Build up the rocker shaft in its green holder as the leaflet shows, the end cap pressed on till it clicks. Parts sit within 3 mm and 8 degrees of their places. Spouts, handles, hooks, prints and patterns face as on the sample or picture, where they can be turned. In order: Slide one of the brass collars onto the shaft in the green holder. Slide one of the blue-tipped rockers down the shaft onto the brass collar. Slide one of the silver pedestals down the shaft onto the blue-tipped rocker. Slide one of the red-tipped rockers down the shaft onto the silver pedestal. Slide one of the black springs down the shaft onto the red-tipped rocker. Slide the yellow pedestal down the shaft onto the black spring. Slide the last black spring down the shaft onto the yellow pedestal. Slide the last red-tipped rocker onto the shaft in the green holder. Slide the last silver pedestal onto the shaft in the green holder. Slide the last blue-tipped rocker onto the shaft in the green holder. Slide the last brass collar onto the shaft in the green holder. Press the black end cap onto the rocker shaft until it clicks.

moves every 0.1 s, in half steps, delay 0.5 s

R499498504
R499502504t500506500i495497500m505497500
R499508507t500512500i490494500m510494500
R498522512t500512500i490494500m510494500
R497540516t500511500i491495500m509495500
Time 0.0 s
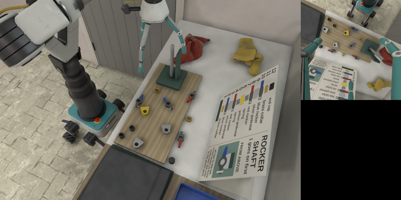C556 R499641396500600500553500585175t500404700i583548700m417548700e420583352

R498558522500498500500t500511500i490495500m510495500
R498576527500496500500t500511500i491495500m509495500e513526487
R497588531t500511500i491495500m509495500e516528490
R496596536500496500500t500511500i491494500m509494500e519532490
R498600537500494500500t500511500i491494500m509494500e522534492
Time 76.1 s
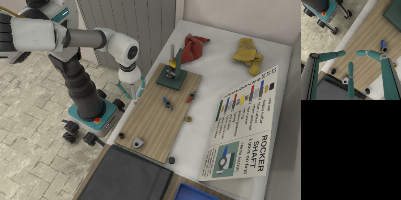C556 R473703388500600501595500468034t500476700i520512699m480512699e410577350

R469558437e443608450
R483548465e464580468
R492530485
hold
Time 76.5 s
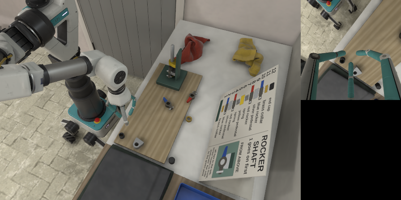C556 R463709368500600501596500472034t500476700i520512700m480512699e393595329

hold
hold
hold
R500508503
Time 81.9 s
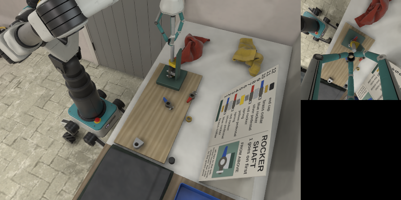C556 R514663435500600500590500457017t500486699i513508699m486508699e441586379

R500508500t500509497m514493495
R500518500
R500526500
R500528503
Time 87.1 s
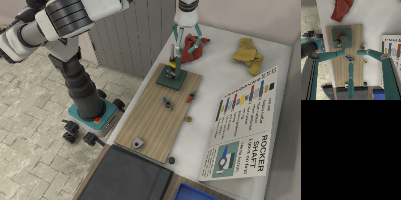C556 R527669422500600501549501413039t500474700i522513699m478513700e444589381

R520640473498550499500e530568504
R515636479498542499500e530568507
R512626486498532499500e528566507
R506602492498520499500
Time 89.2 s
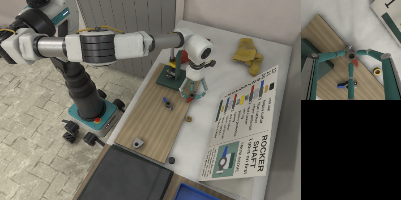C556 R538723408500600500491500400039t500474700i522513699m478513700e456617380

Rt500506500i496498500m504497500
Rt500506500m504497500
Rt500506500i496497500m505497500
Rt500506500i501500500m505498500
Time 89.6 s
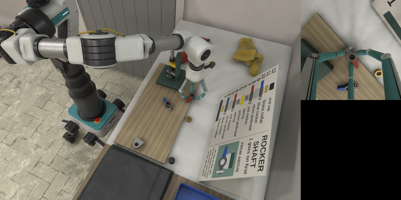C556 R538725408500600500491500400039t500474700i522513699m478513700e457619379

Rt500501500m505498500
Rt500504498i494497498m504499498
Rt500507497i486492496m507496497
Ri490494497
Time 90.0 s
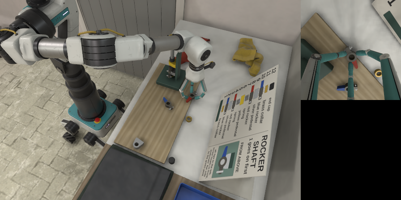C556 R538725408500600500491500400030t500480700i520512700m481510700e457620379

Ri490494497m509495497
Rt500507498i490493497m510496497
hold
Ri489493497m510496497
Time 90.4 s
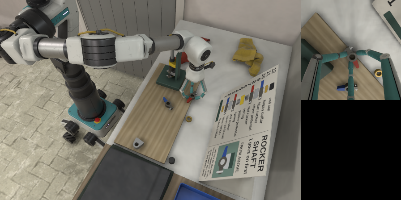C556 R538725408500600500491500400026t500483699i520512700m484509699e457620379

Rt500508498
Ri488493496m511495496
R500494503
R499482502i487492495
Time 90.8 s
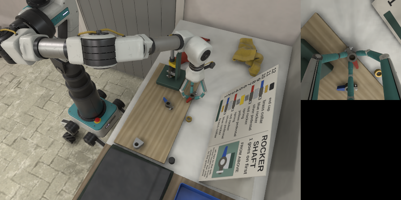C556 R538725408500600500491500400024t500484699i519511699m485508699e457620379

R499466502500498500500t500508497
R496438505500486500500m512495496
R494414508500468500500t500509497i486492496
R491404511500442500500m512494496e486460491
R490410512500420500500t500509497i485491495m513493495e489466491
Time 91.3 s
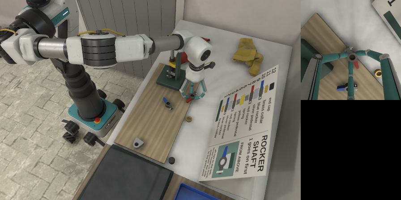C556 R538725408500600500491500400024t500484699i520512700m485508699e457620379

R488418514500404500500
R490426515500398500500
R487428515500396500500m513494496
R486432517499394502500e491488492
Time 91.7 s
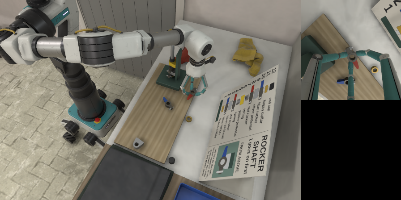C556 R538717408500600500499500400024t500485699i519512699m485509699e455616378

R486432517499394502500
R486432517499394502500
R483432520500394500500
R483432520500394500500e491488492
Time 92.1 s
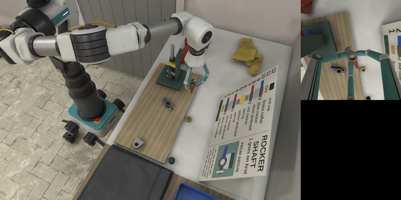C556 R537704410500600500545500411024t500485699i519512699m485508699e453611376

R483434520500392500500e492490494
R483434520500392500500e497486500
R484436523499392502500
R482438524499394502500
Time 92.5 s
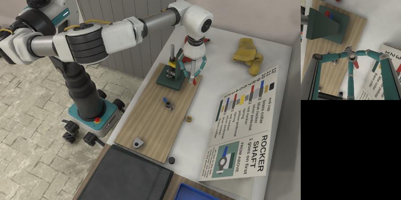C556 R535694412500600500585500448024t500485699i519512699m485508699e451609374

R480440527499394502500i484490494
R478442529500394500500e500492503
R477442530500394500500
R477444533500394500500
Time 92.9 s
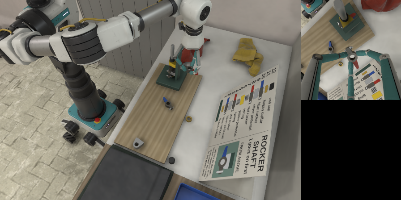C556 R532685414500600500600500501024t500485699i519512699m485508699e450606373

R475450536500394500500
R474454541499394502500e501496508
R470460545499394502500
R467460548499396502500
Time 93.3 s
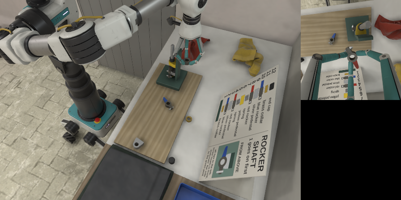C556 R530676418500600500584500554024t500485699i519511699m485508699e449605372

R462468557500406500500
R460474560500422500500t499508498m514495495
R461482556500446500500e502494510
R465490549
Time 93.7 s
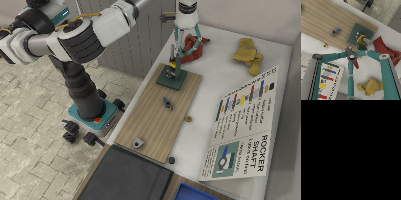C556 R526669423500600500543500590024t500485699i519511699m485508699e449604372

R476494532
hold
R495498509502498501500
hold
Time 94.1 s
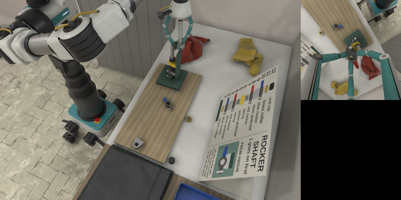C556 R521664431500600500497500600024t500485699i519511699m485509699e449604374

hold
hold
R499508504500502500500
R499518504
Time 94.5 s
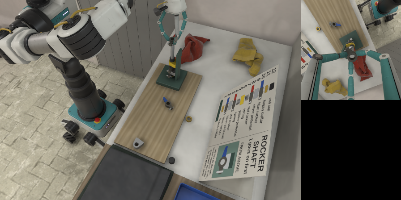C556 R517663435500600500488500599024t500484699i520511699m485508699e449602375

R500524503
R500526503i483492494m513495496
R500526503
R500528503
R499536502
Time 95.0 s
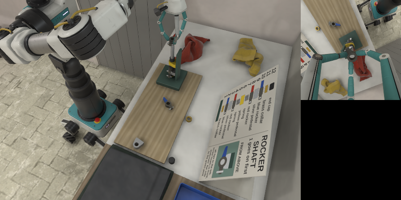C556 R517664436500600500487500599024t500484699i520511699m485508699e449603375

R499544502
R499554504e508526494
R499560504e508526494
R499562504
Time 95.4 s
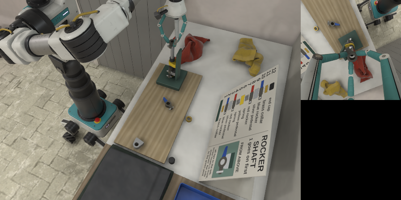C556 R517668436500600500488500599024t500485699i519512699m485508699e450605374

R499560504
R499552504
R499538504
R499524504
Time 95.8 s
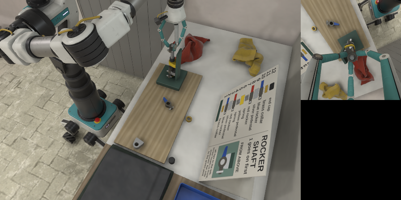C556 R517674436500600500488500599024t500484699i519511699m485508699e451608373

R497514503t499507498i488493496m510497497
Rt500502499i496498499m504499499
R500502503t500499500i501500500m499500500
Rt500499500i501501500m499501500
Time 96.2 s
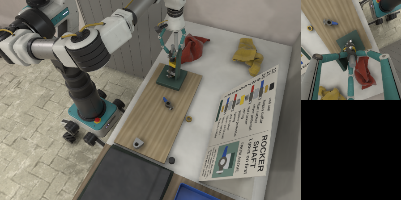C556 R517683436500600500488500599024t500484699i519511699m485508699e451612371

Rt500498500i501501500m498501500
Rt500498500i502501500m498502500
Rt500493500i505503500m495503500
Rt500493500m495503500
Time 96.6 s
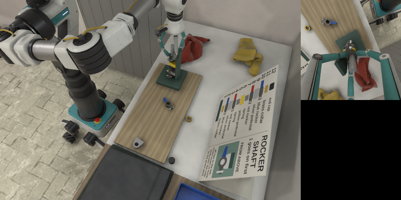C556 R517687436500600500488500599024t500484699i519512699m485508699e452614371

Rt500494500i502501500m496503500
Ri499499500
Ri497498500
hold
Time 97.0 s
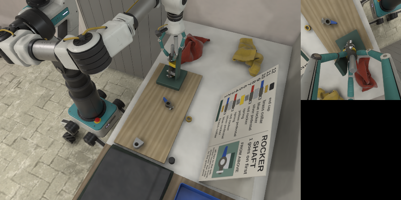C556 R517687436500600500488500599031t500481699i522513699m482510699e452614371

hold
R497486503t500494500i505503500m494503500
R495474503t500493500i506503500
R481462510
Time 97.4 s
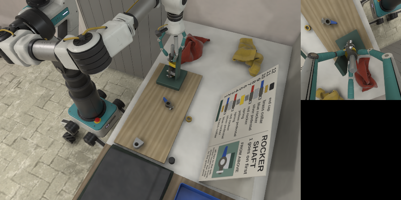C556 R517687436500600500488500599041t500474699i525514699m477513699e452614371

R463458519
R443466528e485470490
R427478531
R418494514500504500500
R412504489500510500500
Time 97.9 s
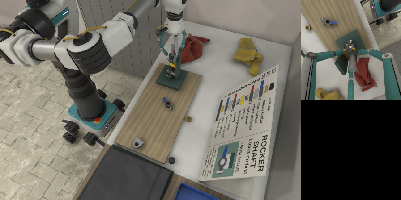C556 R517686436500600500488500599050t500469699i527516699m473515699e452614371

R412516452500520500500
R416522419500528500500e438498406
R426530392499534502500e427504397
R436534376499538502500e418514392
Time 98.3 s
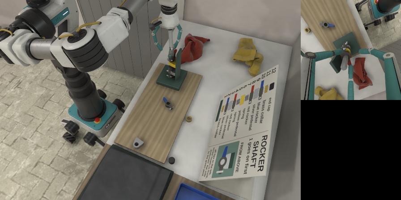C556 R511681439500600500488500599053t500467699i529516699m471516699e450609370

R449538368500538503500e414518397
R457540365500538503500
R464542363499538502500
R466542362499538502500
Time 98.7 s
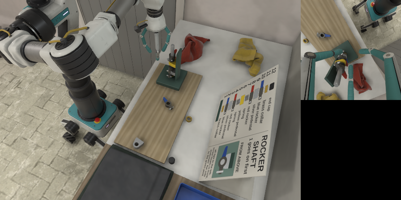C556 R498682434501600500496500600053t500467699i529516699m471516699e443608360

R469544362500538500500
R469544362500536500500e404532428
R469544362500536500500
R469544362497536500500
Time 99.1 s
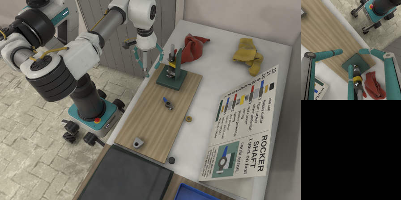C556 R489688414500600500515500599053t500467699i529516699m471516699e431610344

R471546363497538500500
R474550363497538500500
R472554365499538502500
R474560369500536500500e422538466
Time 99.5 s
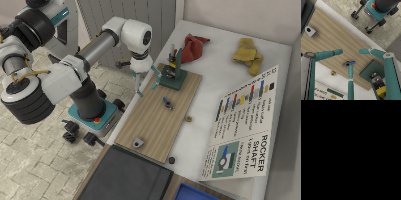C556 R484695393500600501535499594053t500467699i529516699m471516699e417615331

R476566386500532500500
R479570407498524499500
R486564436
R491552464
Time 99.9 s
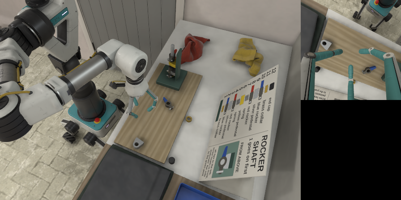C556 R480702372500600500552500585053t500467699i529516699m471516699e403620323

R496532486
hold
hold
R500500503
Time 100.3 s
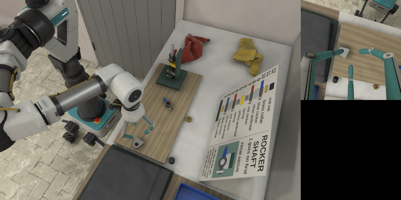C556 R477712353500600501566499575053t500467699i529516699m471516699e392626318

hold
hold
R500506503
R502514501
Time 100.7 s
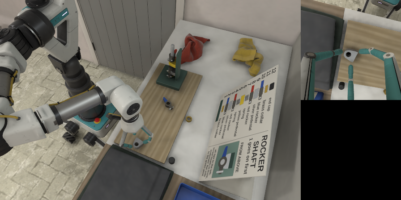C556 R476718348500600500568500573053t500467699i529516699m471516699e390629317

R502522501
R502524501
R500522503
R500516503t500502500i498499500m502499500
R498508499i497499500m503499500
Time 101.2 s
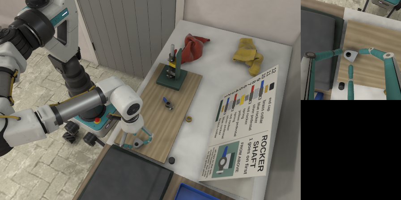C556 R476719349500600500568500573053t500467699i529516699m471516699e391630317

R494502495t500506499i491495498m509495498
R492498491t500503500i498499500m502499500
R492498491t500504499i495497499m505497499
Rt500507498i489494497m511494497
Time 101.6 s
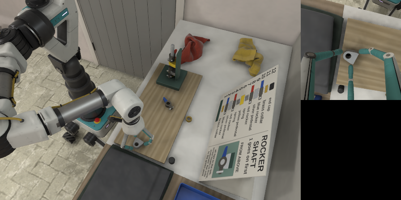C556 R476723348500600500568500573053t500467699i529516699m471516699e391631317

R497498497t500508498i488493497m512493497
Rt500506499i490495498m510495498
Rt500506499i489495497m511495497
Rt500510498i485493496m515493496
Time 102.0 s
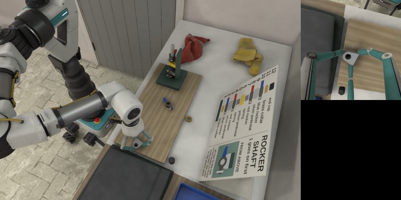C556 R475724347500600500568500573045t500471699i525514699m475514699e391632317

Rm516492495
Ri484492495
hold
hold
Rt500505499i492496498m508496498
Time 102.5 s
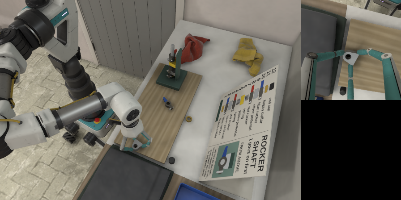C556 R475724346500600500568500573041t500474698i524513699m476513699e390632317

Rt500501500i500500501m501500500
Rt500499500i501501500m499501500
Rt500498500i501501500m499501500
Rt500498500i501501500m499500500
Ri501500500
R497498500500498500500
R495496496500492500500
R494496492500488500500t500499500i501501500m499501500
R494496492500486500500
R495496493500488500500t500498501
Ri501501500m499501500
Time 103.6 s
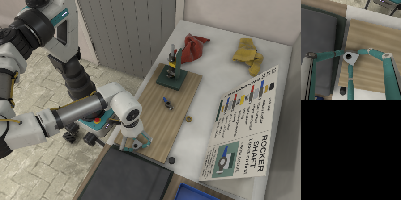C556 R475724346500600500568500573046t500471699i526514699m474514699e390632317

R497498500
hold
Rt500505500i496498500m505498500
Rm508496500
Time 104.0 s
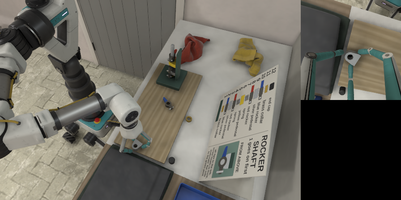C556 R474724345500600500564500577048t500470699i527515699m473515699e389632317

Rt500505500i496498500m504498500
Rt500505500i500501500m499501500
Rt500503499i494498499m504498499
Rt500507498i488494497m511494497
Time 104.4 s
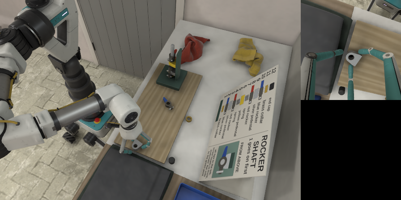C556 R474724345500600500562500578050t500469699i527515699m473515699e388633316

Rt500510497i482490495m518490495
Rt500510497i483491495m518491495
Ri483492495m517493495
Rt500507498i483493495
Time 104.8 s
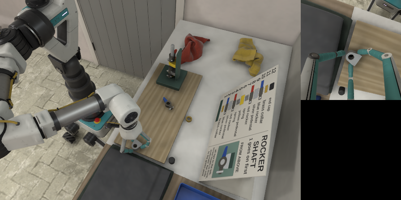C556 R474724345500600500562500578041t500477699i525514700m476514699e388633317

hold
Rm516495495
hold
hold
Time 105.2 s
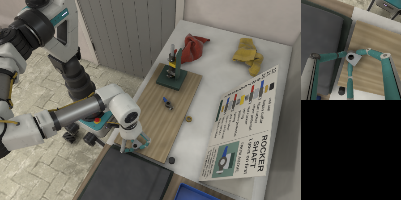C556 R474724345500600500562500578032t500481698i523511699m479510699e388633317

R499482502t500505498i482494494e497490500
R499466504m516496495e499480502
R504440514499502502500m517496495
R509422526499508502500t500505499i483495495
R523406550500518500500
R533402572500530500500
R542404593500540500500
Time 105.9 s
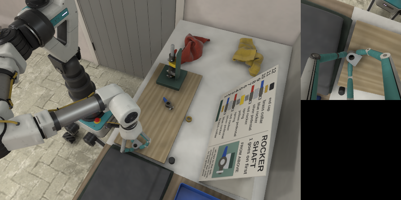C556 R474724345500600500562500578031t500482697i522510699m479509699e388632317

R545412603500548500500i482495495m517497495e570446532
R549418609500552500500
R550420612500554500500
R550424615500554500500m518496495
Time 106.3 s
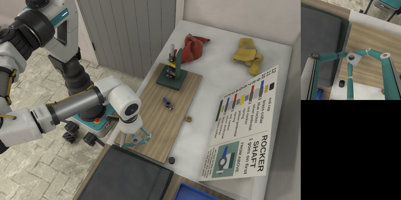C556 R475714347500600500565500576031t500482697i522510699m479509699e389627317

R551426616500554500500e582448555
R553426617500554500500e581444562
R552426619501554498500t500504499m518497495e577442567
R552426619501554498500
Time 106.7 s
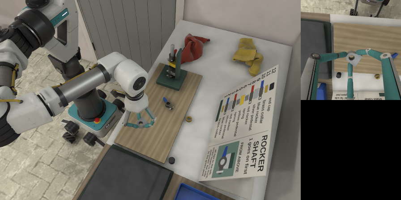C556 R482701361500600500580500560031t500482697i522511699m479510699e399619322

R552428619501552498500
R552430619500552500500i481495495
R553430620500554500500e569450589
R553430620500554500500i481495494e565448596
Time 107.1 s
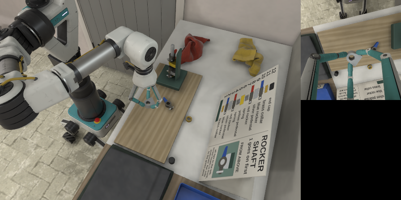C556 R490690378500600500594500535031t500482697i522511699m479510699e412611330

R552432622501554498500e562450601
R554436623501552498500i480495494e559454607
R554440626501550498500t500503499
R552448625501540498500
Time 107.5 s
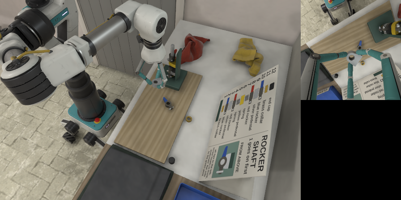C556 R498679396500600500600500508031t500482697i522511699m479510699e424603342

R547460618501530498500
R538476597
R529486571m519496495
R515494544500504500500i480496494
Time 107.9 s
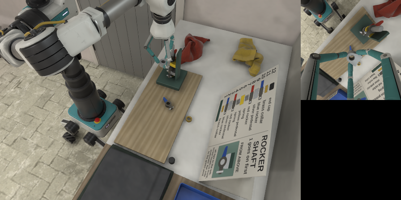C556 R506669413500600500598500480031t500482697i522511699m479510699e434595357

hold
Rm519496494
R499498504t500502500
hold
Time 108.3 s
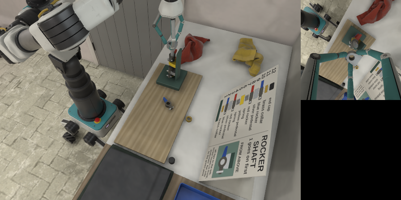C556 R514662431500600500593500462031t500482697i522511699m479510699e442591373

Rm519497494
hold
R497508503i481496494
R497520503
